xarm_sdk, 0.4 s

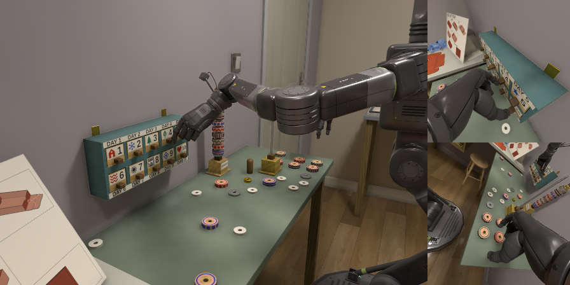R 301 -216 132, 0 0 -100, 26 97 -1, 45, tips 15 6 124, 15 88 125, 6 44 74, -10 40 66, -21 39 59. L 608 393 223, 53 -8 -84, -14 -99 1, 45, tips 15 -6 124, 15 -87 125, 7 -44 74, -10 -40 66, -21 -39 59. Base. Camera 19 1169 499, 50 -82 -29, -85 -52 -1
right.set_servo_cartesian([301.5, -216.3, 132.0, -179.7, -0.1, 164.9])
right.set_gripper_position(395)
right.move_thumb(15.2, 5.9, 124.4)
right.move_index(15.3, 87.6, 125.4)
right.move_middle(6.5, 43.6, 73.8)
right.move_ring(-9.8, 40.2, 65.9)
right.move_little(-21.2, 39.4, 59.3)
left.set_servo_cartesian([608.2, 393.3, 223.2, 179.6, -32.5, -7.9])
left.set_gripper_position(395)
left.move_thumb(14.9, -5.8, 124.5)
left.move_index(14.8, -87.1, 125.2)
left.move_middle(6.5, -43.7, 73.8)
left.move_ring(-9.7, -39.7, 65.8)
left.move_little(-21.4, -39.1, 59.5)
base.move(0.0, 0.0, 0.0)

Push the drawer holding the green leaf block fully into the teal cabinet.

right.set_servo_cartesian([301.7, -216.4, 131.8, -179.7, -0.1, 164.9])
right.set_gripper_position(397)
right.move_thumb(15.2, 6.0, 124.4)
right.move_index(15.4, 87.8, 125.4)
right.move_middle(6.5, 43.6, 73.9)
right.move_ring(-9.9, 40.3, 65.5)
right.move_little(-20.9, 39.4, 59.3)
left.set_servo_cartesian([589.6, 393.3, 223.3, 179.6, -32.7, -7.9])
left.move_thumb(14.8, -5.7, 124.5)
left.move_index(15.2, -86.8, 125.2)
left.move_middle(6.5, -44.4, 73.2)
left.move_ring(-9.7, -39.7, 65.9)
left.move_little(-21.3, -39.2, 59.5)
base.move(0.0, 0.2, 0.0)
